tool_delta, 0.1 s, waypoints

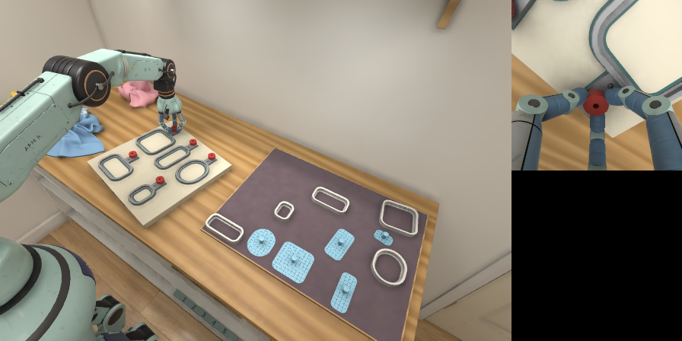R -312 680 885, -1 100 1, -91 -1 41, 21, tips 0 -19 146, 15 9 146, -15 10 146. Base. Camera 1551, 3 72 69, 100 -4 0

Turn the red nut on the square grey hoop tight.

R501500499500500558485t500513494i487492493m514490492 B500501500
